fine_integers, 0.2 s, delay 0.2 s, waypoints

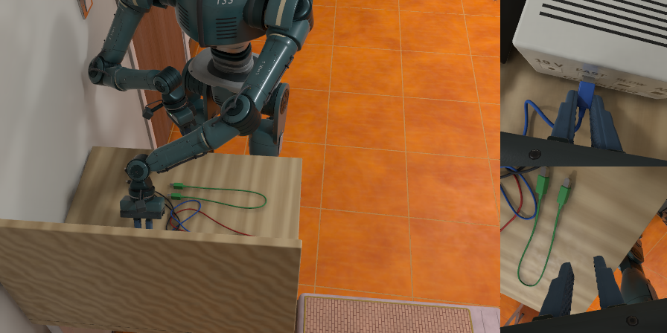R 297 5 946, 10 25 -96, -56 -79 -26, 25. L 607 24 865, 51 19 -84, 34 -94 -1, 16. Base. Camera 1220 656 2162, -57 -28 -77, -41 91 -2
29710,474,94574,-27365,8597,-267,2475,60742,2353,86454,-28716,-4943,-8402,1573,0,0,0

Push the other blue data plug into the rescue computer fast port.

29768,478,94543,-27367,8602,-249,2475,61221,2513,86445,-28764,-4960,-8562,0,50,-31,-4
